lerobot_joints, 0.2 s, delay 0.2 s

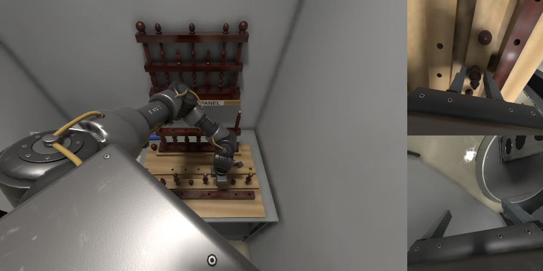R joints -33 28 -38 77 2 -35 46, 10 -299 622, 1 2 -100, 1 100 2, 110. L joints 69 24 -120 91 -52 -20 105, 433 211 835, 0 1 -100, -77 -64 -1, 38. Torso joints 918. Base. Head 39 50. Camera 110 49 1609, 50 41 -77, 63 -78 0
{"right_j1.pos": -32.7, "right_j2.pos": 27.6, "right_j3.pos": -38.5, "right_j4.pos": 77.3, "right_j5.pos": 1.6, "right_j6.pos": -34.5, "right_j7.pos": 45.7, "right_grip.pos": 100, "left_j1.pos": 69.4, "left_j2.pos": 24.5, "left_j3.pos": -120.0, "left_j4.pos": 91.3, "left_j5.pos": -51.8, "left_j6.pos": -19.8, "left_j7.pos": 104.8, "left_grip.pos": 34, "t1.pos": 917.7, "forward.pos": 0.0, "left.pos": 0.0, "turn_left.pos": 0.0, "pan.pos": 39.1, "tilt.pos": 49.9}

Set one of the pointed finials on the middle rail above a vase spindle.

{"right_j1.pos": -32.6, "right_j2.pos": 27.6, "right_j3.pos": -38.5, "right_j4.pos": 77.3, "right_j5.pos": 1.6, "right_j6.pos": -34.5, "right_j7.pos": 45.7, "right_grip.pos": 100, "left_j1.pos": 69.2, "left_j2.pos": 24.6, "left_j3.pos": -119.9, "left_j4.pos": 90.8, "left_j5.pos": -51.4, "left_j6.pos": -19.2, "left_j7.pos": 104.1, "left_grip.pos": 0, "t1.pos": 917.7, "forward.pos": 0.0, "left.pos": 0.0, "turn_left.pos": 0.0, "pan.pos": 39.0, "tilt.pos": 49.9}
